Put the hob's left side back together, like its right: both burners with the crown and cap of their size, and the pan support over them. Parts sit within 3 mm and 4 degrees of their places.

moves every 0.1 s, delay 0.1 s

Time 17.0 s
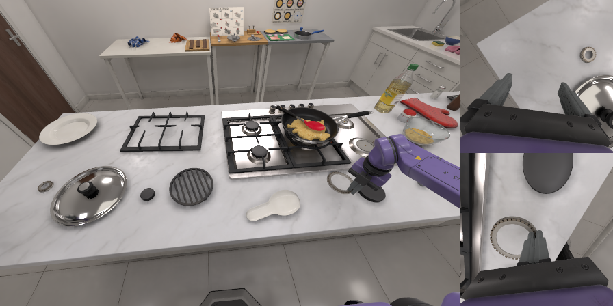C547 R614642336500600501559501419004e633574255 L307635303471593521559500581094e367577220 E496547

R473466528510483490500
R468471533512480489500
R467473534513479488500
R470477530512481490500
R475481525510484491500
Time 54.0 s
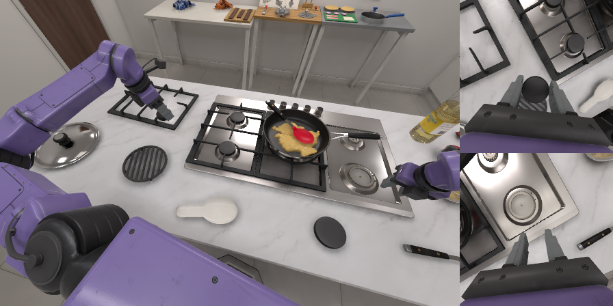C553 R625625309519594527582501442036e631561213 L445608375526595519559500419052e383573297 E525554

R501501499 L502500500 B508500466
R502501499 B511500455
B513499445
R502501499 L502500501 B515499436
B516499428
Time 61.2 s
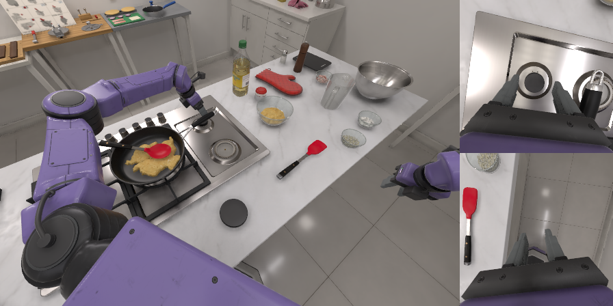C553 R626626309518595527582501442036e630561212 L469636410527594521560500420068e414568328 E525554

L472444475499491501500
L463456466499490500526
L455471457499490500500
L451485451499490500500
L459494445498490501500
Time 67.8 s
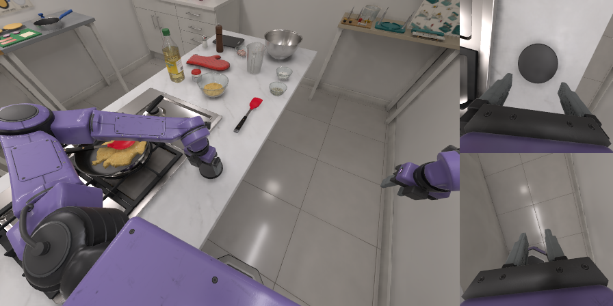C553 R626625309519594527582501442036e630561213 L479645340504600509590500457094e398568317 E525554

L498524497495500503500
L499521498
L500519500499500501500
L501515502
L502510505
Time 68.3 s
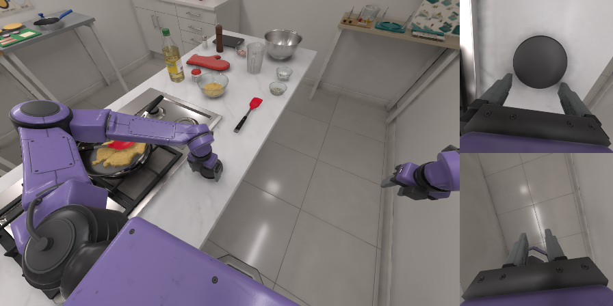C553 R626625309519594527582501442036e630561213 L478656338500600500590501457094e402569321 E525554

L503505508
L504501508
L504500507
hold
L501500503
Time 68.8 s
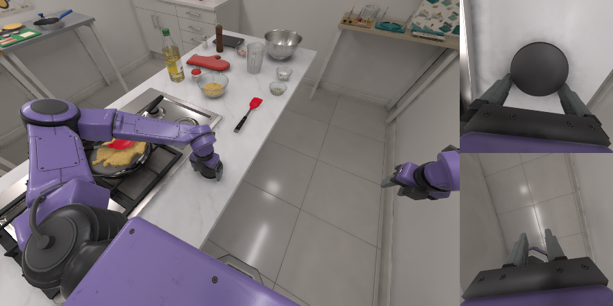C553 R626625309518594527582501442036e630561213 L479658341499600500590501457094e405569322 E525554

hold
hold
hold
L500500500500500500490
L500500500500500500490
L500500500500500500490
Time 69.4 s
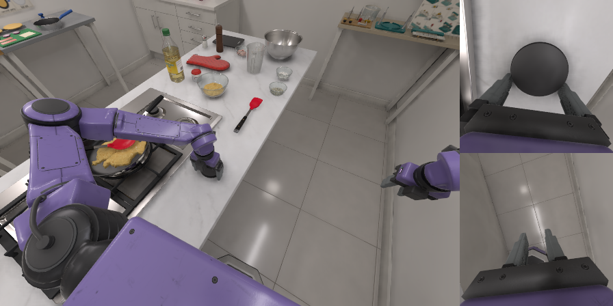C553 R626625309518594527582501442036e630561213 L479658342500600500590500457093e405569323 E525554

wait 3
L500493500
L500485500
L500471502502500498500
L499459505505499497500
L497449514512497494500
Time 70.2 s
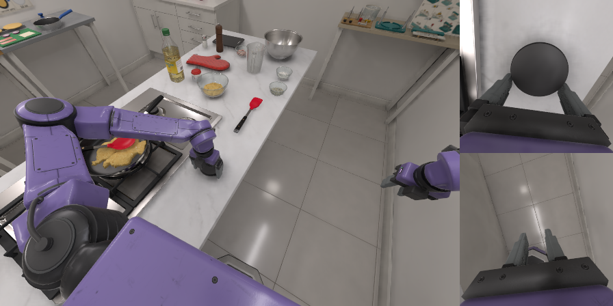C553 R626626309518595527582501442036e630561212 L479653342500600501590500457093e404568321 E525554

L495446524518495493500
L489454541518493493500
L483467556515492494500
L478481567509491497500
L476491572505492498500
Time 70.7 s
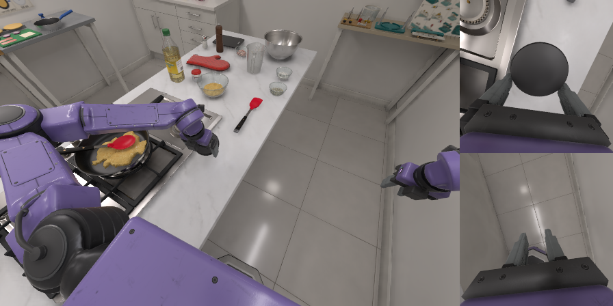C553 R626625309518594527582501442036e631561213 L476634356508597522594500465093e395566314 E525554

L475497573502492500500e511498511
L474501572499492500500e518498517
L474506569495492502500e526496523
L476512563490492503500e536496529
L480518550486493504500e542498531
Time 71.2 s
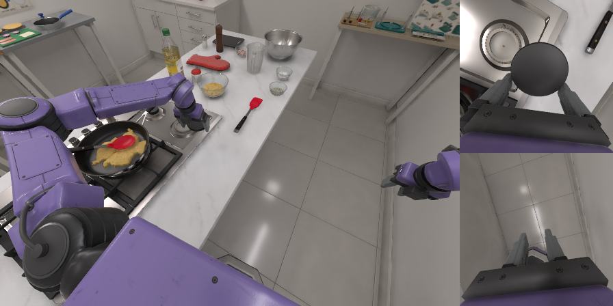C553 R626625309519594527582501442036e631561213 L465634386506598521597499476093e399565318 E525554

L486520534484495504500e542502528
L492517519486496503500
L496512508490498502500
L499506503494499501500
hold
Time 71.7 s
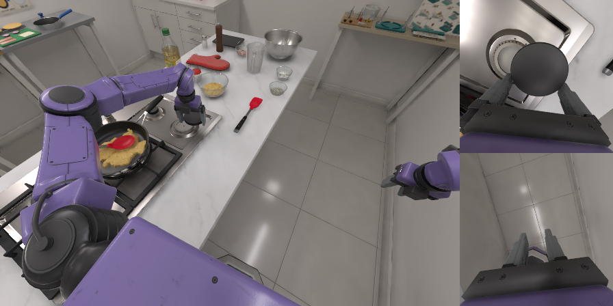C553 R625625309519595527582501442036e630561212 L460641397500600501598500482093e415565328 E525554

hold
hold
hold
L494502500
L487506500501500500500
L476512500
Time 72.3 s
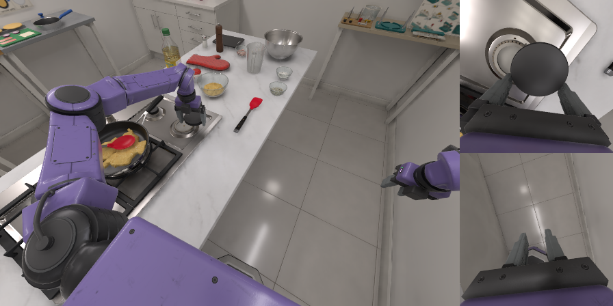C553 R626625309518595527582501442036e630561212 L460642398500600500598500482093e417566329 E525554

L469516501
L466517502
L468517502
L477514501
L485513500
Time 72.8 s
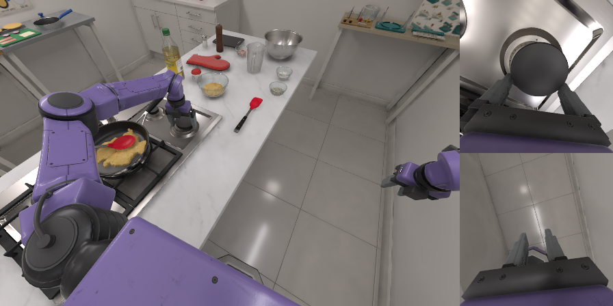C553 R626625309519595527582501442036e631561212 L448649398500600500598500482093e412569327 E525554

L493511500
L497509500
hold
L500502500
hold
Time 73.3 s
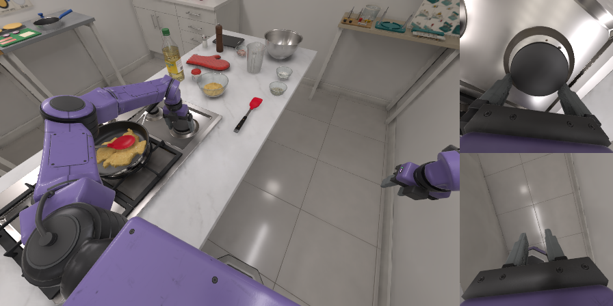C553 R626625309518595527582501442036e630561212 L445653398500600500598500482093e411570326 E525554

hold
R494500503500498500500 L500501500500500500514
R488500507500495500500
R476501514500491500500
R466501520500487500500
R455501527500482500500
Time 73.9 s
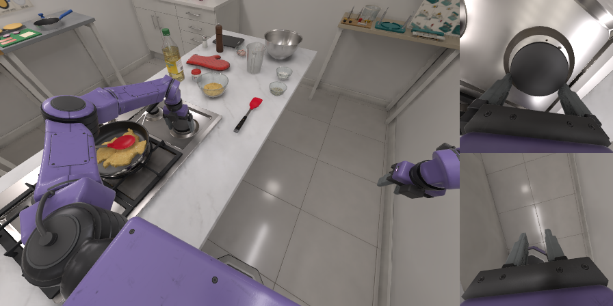C553 R622625311517594528584501446036e630560215 L445653399500600500598500482094e411571327 E525554

R446501532500479500500 L500500499
R441502534501477500500 L499499495
R440502534501476500500 L499498490
R445502530501478500500 L498493489
R453501526501481500500 L498486489
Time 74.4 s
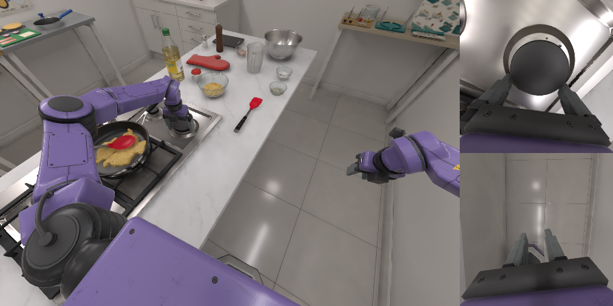C553 R601626323509594532596500472036e627557230 L445653397500600500598500482094e410570326 E525554

R466500519501487500500 L499474493
R477500513500491500500 L500464496
R488500507 L504456501501500499500
R494500503 L510456505502499499500
L525466513506498499500
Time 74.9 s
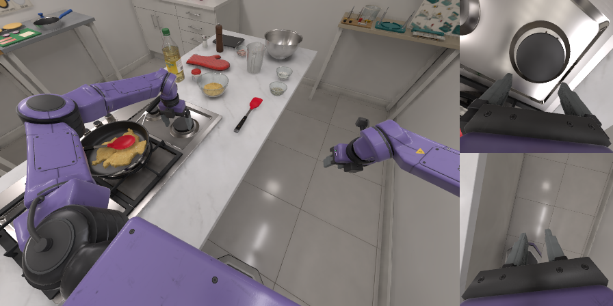C553 R587627332503594533600500491036e623556241 L444643395500600501598500482094e406566323 E525554

L541479522510497499500
L555490530514497499500
L561497534515496498460
L564498535516496498460
L561499534516496498460
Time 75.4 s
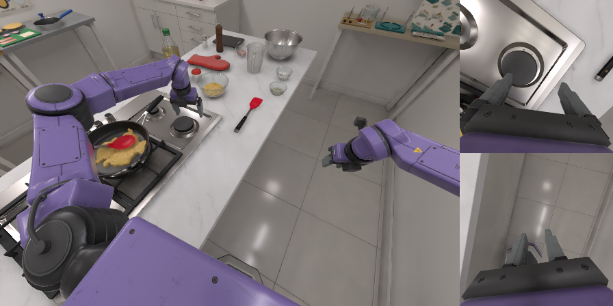C553 R587627332503594533600500491036e623556241 L460633403502599515599500486091e413563327 E525554

L555499530515497498475
L547499525513498498500
L535500518510498498500
L524499513507499499500
L512500507504499499500
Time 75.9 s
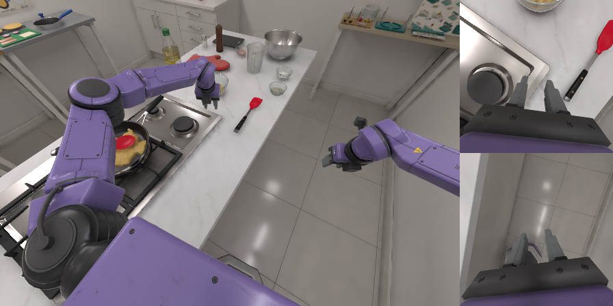C553 R587627332503594533600500491036e623556241 L482633415503594533600500491035e428564333 E525554

hold
L501500501
hold
hold
B498500500
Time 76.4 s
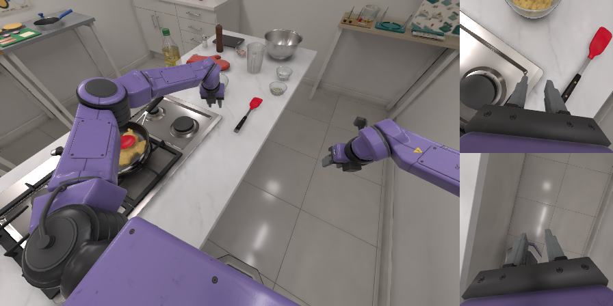C553 R587627332503594533600500491036e623556241 L485633417504593536600500491035e431565334 E525554

B494500500
B487500499
B479500499
B472500498
B465500498
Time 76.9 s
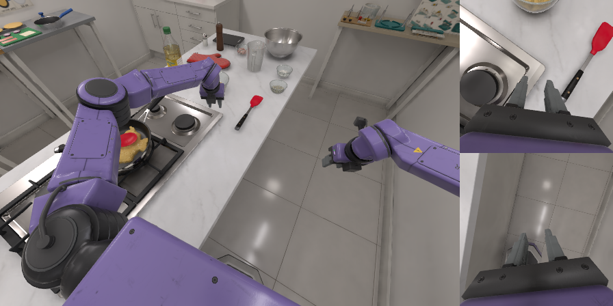C553 R587627332503595533600500491036e623556241 L485633417503593536600500491035e431565334 E525554

B458500497
B451500497
B446500496
B440500496
B435500495
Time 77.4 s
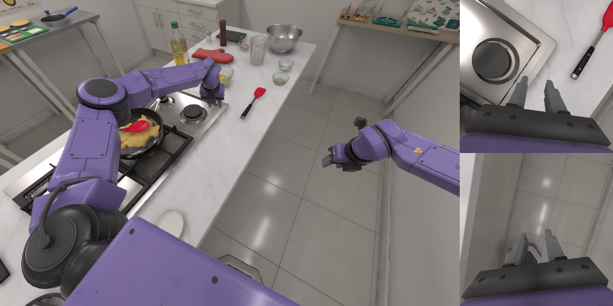C553 R587627332503594533600500491036e624556243 L485633417503593536600500491035e432565336 E525554

B431500495
B428500494
B425501494
B423501494
B421501495
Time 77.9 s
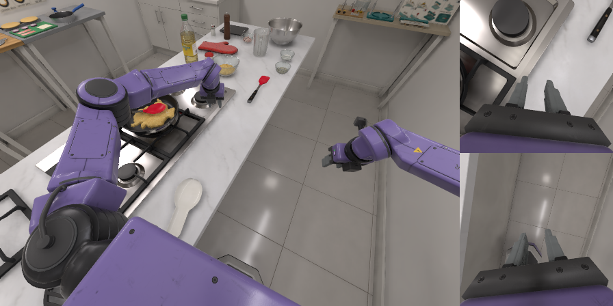C553 R587627332503594533600500491036e624556245 L485633417504593536600500491035e432565337 E525554

B420500497
B420500496
B421500495
B422501494
B424501494
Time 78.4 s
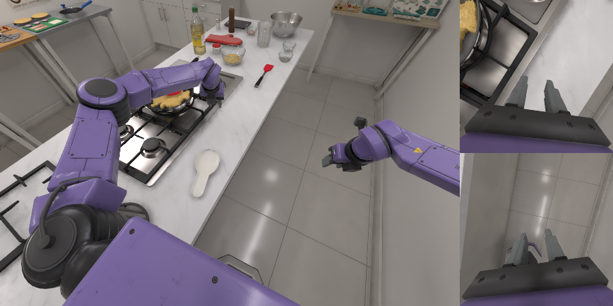C553 R587627332503594533600500491036e625557245 L485633417504593536600499491035e432565337 E525554

B427500495
B431500497
B435500496
B439500495
B444500496
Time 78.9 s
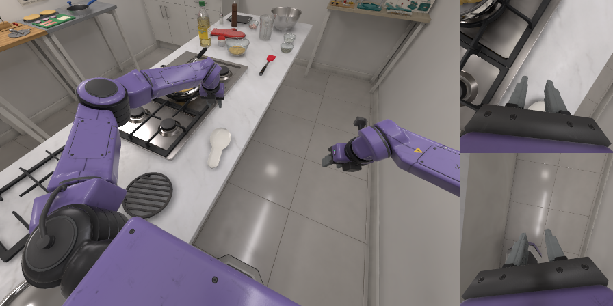C553 R587626332503594533600500491036e624557244 L485633417504593536600499491035e432565337 E525554

B450500496
B457500496
B463500497
B470500498
B477500498
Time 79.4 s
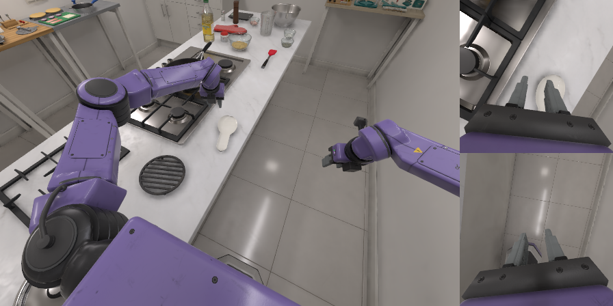C553 R587626332503594533600500491036e624557243 L485633417504593536600500491035e431565336 E525554

B485500499
B492500499
hold
hold
hold
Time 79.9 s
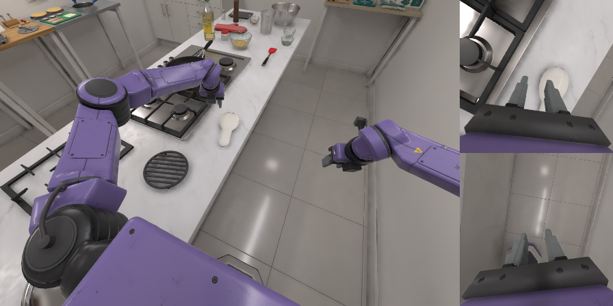C553 R587627332503594533600500491036e623556241 L485633417504593536600500491035e431565334 E525554

hold
hold
hold
hold
hold
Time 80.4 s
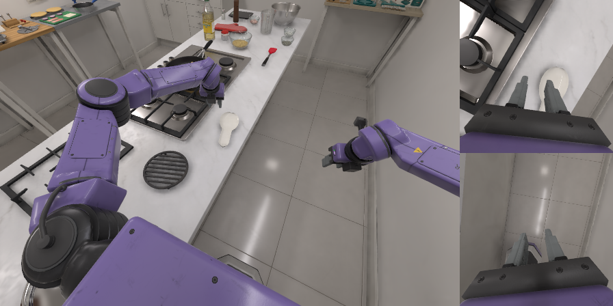C553 R587627332503594533600500491036e623556241 L485633417504593536600500491035e431565334 E525554

B500500501
B502500506
B504500514
B507500524
R499500502 L499501501 B509500534
